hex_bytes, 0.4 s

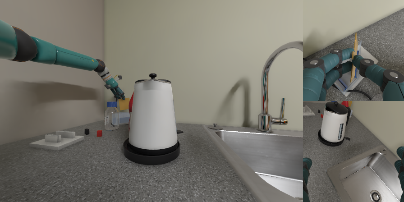R 275 -142 51, -41 42 81, 75 -36 56, 126, tips 0 -75 146, 12 74 147, -12 74 147. L -192 -18 677, 46 76 46, 66 6 -75, 0, tips 0 6 144, 12 -6 146, -12 -6 146. Base. Head 46 0. Camera 153, 0 0 100, 100 0 0

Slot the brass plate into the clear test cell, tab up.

80080080080080080000080080080080080080080080080077782588A84E80D813FFF800800800800800800800800800800800800800800
